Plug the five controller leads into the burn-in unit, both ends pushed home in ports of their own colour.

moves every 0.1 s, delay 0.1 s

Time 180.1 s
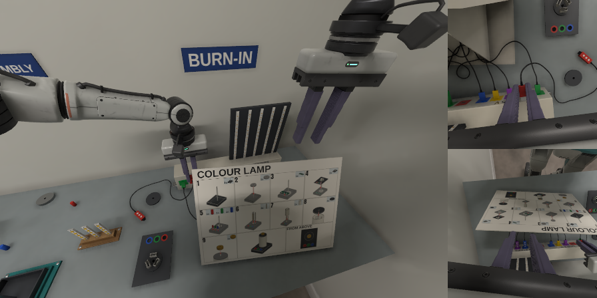C542 R548554319499600499400499499032e606496272 L471616337501600494403500476014e416523297 E500541

L499529503e507513505
L499522502
L500514501
L500508501
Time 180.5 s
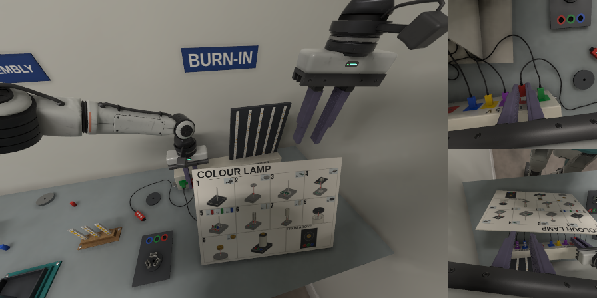C542 R548554319499600499400499499032e606496272 L471627338501600494403500476014e418527298 E500541

hold
hold
hold
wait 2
L499500503
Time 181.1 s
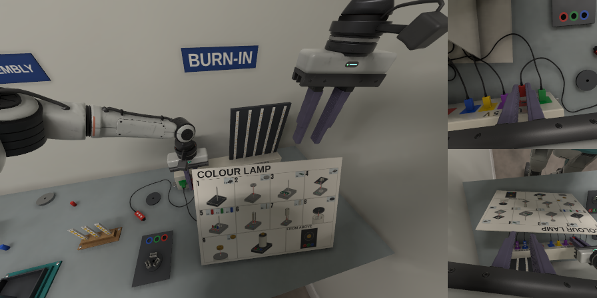C542 R548554319499600499400499499032e606496272 L471629338501600495403500476014e419529298 E500541

L499500506
L499500507
L498500508
L497500510501501501500
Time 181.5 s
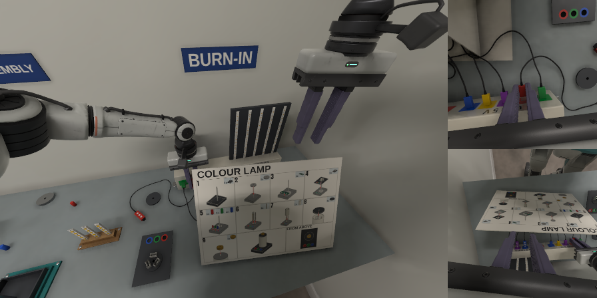C542 R548554319499600499400499499032e606496272 L471629340501600494403500476014e419530299 E500541

L497500513503500501500
L497500514504500501500
L496500518506500500500
L495500521
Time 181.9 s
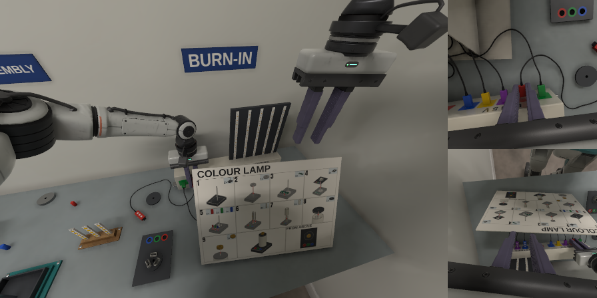C541 R548554319499600500400499499032e606496272 L470629341500600493403499477014e420531300 E500541

L495500523507499501500
L495499521
hold
hold
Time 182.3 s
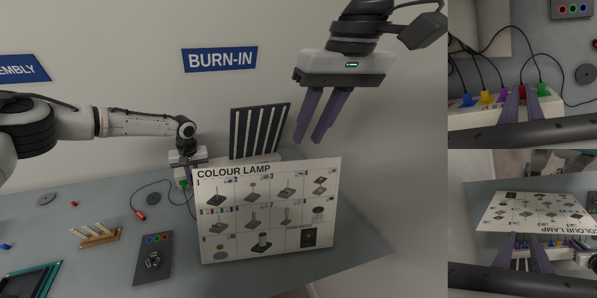C541 R548554319499600500400499499032e606496273 L470629343500600495403499476014e421531300 E500541

L497499512504500500500
L499499506502500499500
L500499502501500499500
L500499499
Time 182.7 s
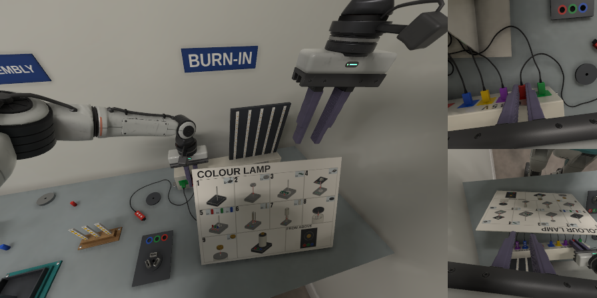C542 R548554319499600499400499499032e606496272 L470629342501600494403499476014e420531299 E500541

L500499498
L500499498500500500500
hold
hold
L501499498499500500517
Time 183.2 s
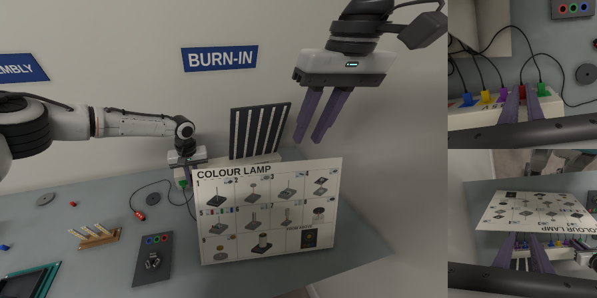C542 R548554319499600499400499499032e606496272 L470629342501600495403500476014e419530298 E500541

hold
hold
hold
hold
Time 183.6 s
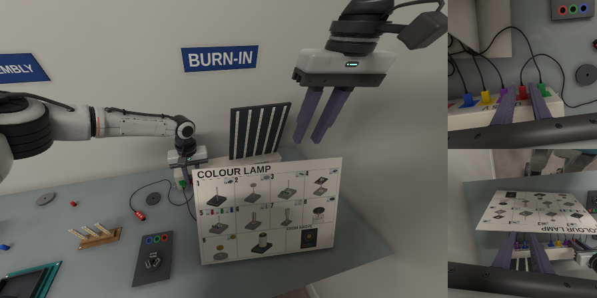C542 R548554319499600499400499499032e606496272 L470629341501600495403500476031e419531299 E500541

hold
L499497500501500500500e501494500
L499492499
L496483497502504501500
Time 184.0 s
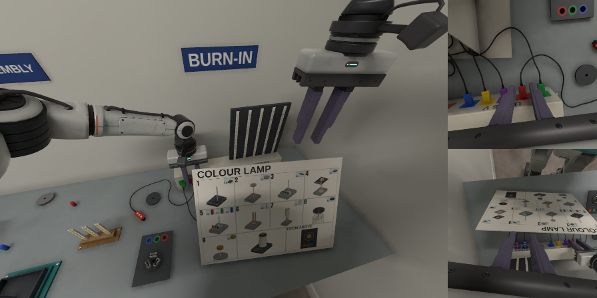C542 R548554319499600499400499499032e606496272 L470627341501600496403500477031e419528298 E500541

L488475493503510501500
L479472489503520500504
L470474483501530500500e465483481
L466480481500539500500e464488479
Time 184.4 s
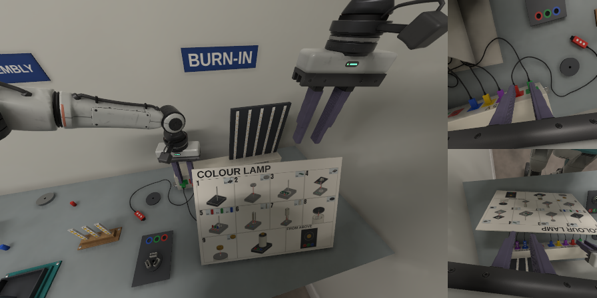C542 R548554319499600499400499499032e606496272 L464617337500600499400500499031e412522295 E500541

L466488480500545500500e465495479
L468495480500549500500e467501479
L469498481499550500500e470504479
L470500482499550501500e473505479
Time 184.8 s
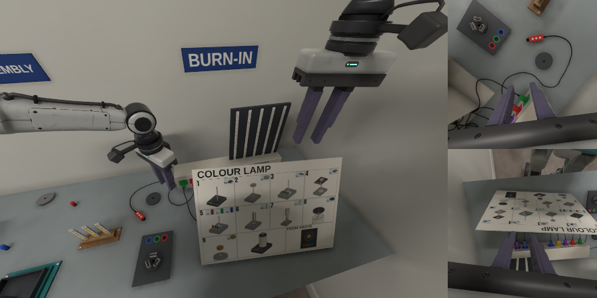C542 R548554319499600499400499499032e606496272 L447613328500600500428500570035e393520283 E500541

L471500483500551501500e475504478
L471503482500551501500e475504476
L469507482500551501500e475509475
L470512482499548500500e478511476
